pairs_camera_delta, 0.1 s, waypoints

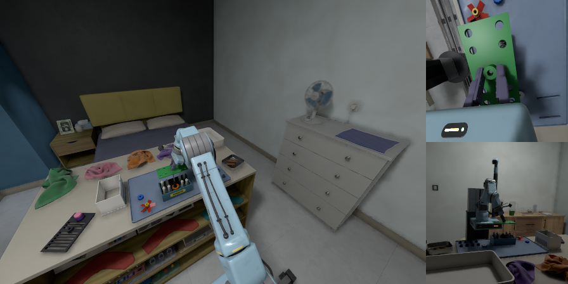R -237 134 830, -44 87 24, -47 -44 76, 21. Base. Camera 729, 0 -86 -50

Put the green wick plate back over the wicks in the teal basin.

position x=+0 y=+10 z=+6 rotation rx=+0.0 ry=-0.4 rz=-0.2 grip=-10 | base forward=+0 left=+0 turn_left=+0.0
